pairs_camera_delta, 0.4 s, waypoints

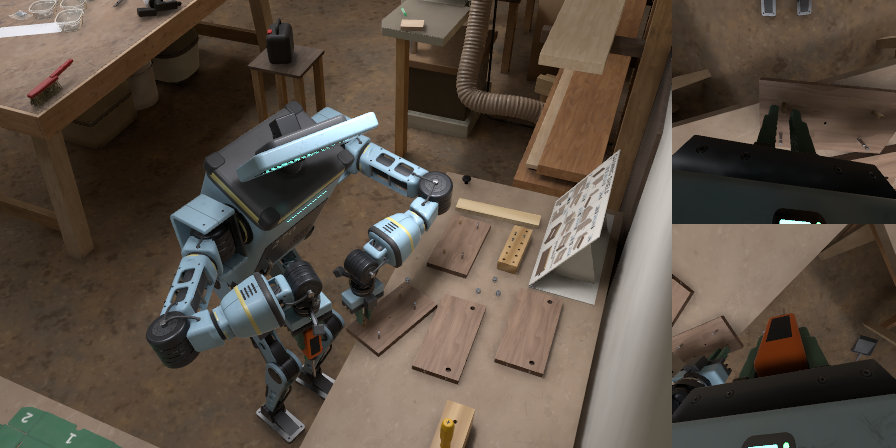R -63 280 1612, 5 74 68, -82 42 -39, 42. L 79 264 1880, 6 74 68, 81 -43 39, 17. Base. Camera 2312, -5 -73 -68

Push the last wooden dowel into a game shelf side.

R: position x=+0 y=-1 z=+0 grip=-10 | L: position x=+0 y=-2 z=-2 rotation rx=+0.1 ry=+0.0 rz=+0.0 grip=-17 | base forward=+0 left=+0 turn_left=+0.0
